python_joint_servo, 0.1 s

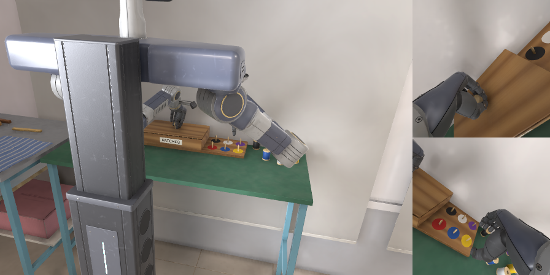R joints 48 55 -76 97 25 -68 41, 589 -188 142, 17 0 -99, 98 2 17, 56, tips 15 12 124, 21 82 125, 4 82 126, -13 82 122, -28 85 109. L joints -10 43 -8 63 -11 -69 10, 668 104 88, 7 16 -98, -99 9 -5, 3, tips 16 -34 123, 21 -46 123, 4 -59 126, -13 -50 123, -28 -50 110. Torso joints 597. Base. Camera -645 -347 631, 89 21 -40, 24 -97 4
right.servo_j([0.831, 0.953, -1.333, 1.689, 0.439, -1.190, 0.713])
right.gripper.move(0.056)
right.move_thumb(0.015, 0.012, 0.124)
right.move_index(0.021, 0.082, 0.125)
right.move_middle(0.004, 0.082, 0.126)
right.move_ring(-0.013, 0.082, 0.122)
right.move_little(-0.028, 0.085, 0.109)
left.servo_j([-0.169, 0.759, -0.138, 1.106, -0.189, -1.198, 0.173])
left.gripper.move(0.003)
left.move_thumb(0.016, -0.034, 0.123)
left.move_index(0.021, -0.046, 0.123)
left.move_middle(0.004, -0.059, 0.126)
left.move_ring(-0.013, -0.050, 0.123)
left.move_little(-0.028, -0.050, 0.110)
torso.move(0.597)
base.move(0.000, 0.000, 0.000)

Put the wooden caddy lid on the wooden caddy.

right.servo_j([0.833, 0.952, -1.334, 1.691, 0.437, -1.190, 0.713])
right.move_index(0.021, 0.083, 0.125)
right.move_little(-0.027, 0.084, 0.109)
left.servo_j([-0.165, 0.757, -0.137, 1.111, -0.188, -1.198, 0.171])
left.gripper.move(0.000)
left.move_thumb(0.018, -0.055, 0.115)
left.move_index(0.020, -0.042, 0.120)
left.move_middle(0.005, -0.048, 0.122)
left.move_ring(-0.012, -0.047, 0.121)
